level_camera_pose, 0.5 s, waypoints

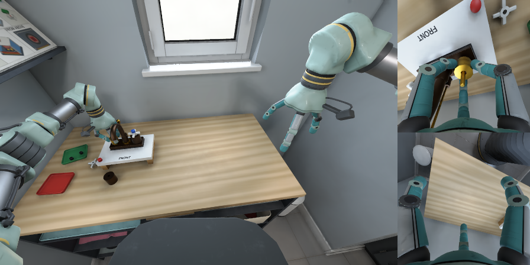R 277 306 333, 0 100 0, -100 0 -1, 142, tips 0 -82 147, 71 41 147, -71 41 147. L -416 509 492, 4 100 1, -97 4 -25, 30, tips 0 24 146, 20 -11 146, -19 -12 146. Base. Camera 628, 0 69 72, 100 0 0
R569577333500600500400500499142t500500500i500500500m500500500 L396627373504600501403504475030t500500500i500500500m500500500 B500500500

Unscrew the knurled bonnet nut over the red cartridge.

L396627373505600501401504516027t500498499i495502498m503503499
